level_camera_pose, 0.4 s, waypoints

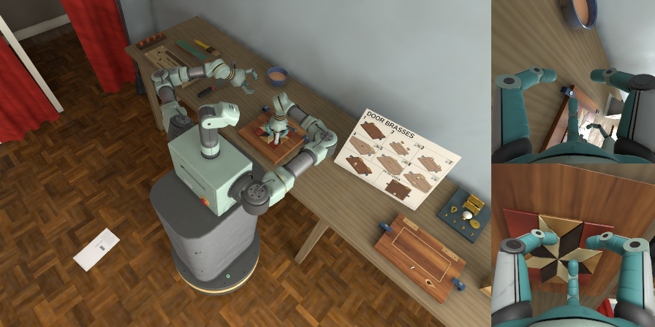R 206 1137 940, 3 100 -1, -92 2 -40, 46, tips 0 -35 140, 25 15 134, -25 15 134. L 78 1045 1233, 72 62 30, 50 -77 39, 57, tips 0 37 138, 31 -18 138, -31 -18 138. Base. Camera 1995, 4 83 56, 100 -4 0
R552784485503600499408502460046t500500500i500500500m500500500 L520761558572562530550423539057t500500500i500500500m500500500 B500500500

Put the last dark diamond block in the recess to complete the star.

R549782493501600499402501480059t500498499i506503504m493504504 Lt500500501
